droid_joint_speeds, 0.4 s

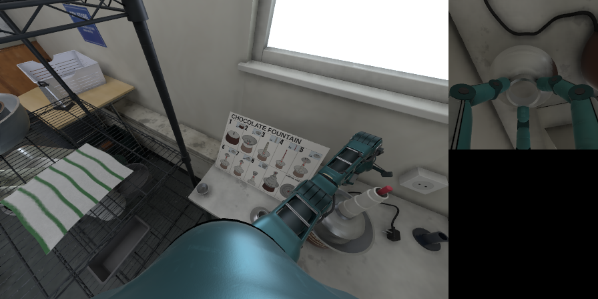R joints 53 55 56 -15 -74 -158, 432 -515 99, -1 -1 -100, -25 97 0, 43, tips 0 -30 152, 26 15 152, -25 14 152. Torso joints 539. Base. Head 0 51. Camera 106 -1 688, 63 0 -78, 0 -100 0

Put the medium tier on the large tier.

[-0.03, 0.32, 0.14, -0.14, -0.49, 0.02, 0.81, 0.000, 0.000, 0.000, 0.000, 0.000, 0.000, 0.000, 0.000, 0.000, 0.000, 0.000, 0.000, 0.000, 0.00, 0.00]
